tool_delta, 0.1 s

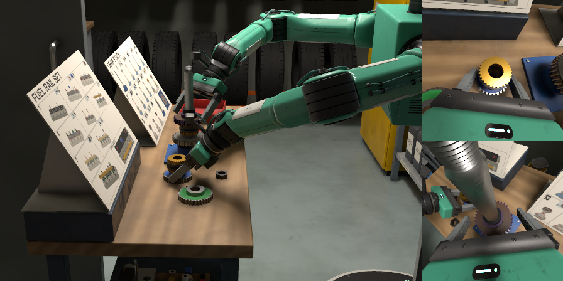R -59 526 1567, -51 71 -48, -68 0 73, 110. L -85 640 1405, -68 71 19, 27 0 96, 75. Camera 1540, 0 36 93, 100 -1 0

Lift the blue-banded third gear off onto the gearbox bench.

R500500501500500500460 L498501499500501500518
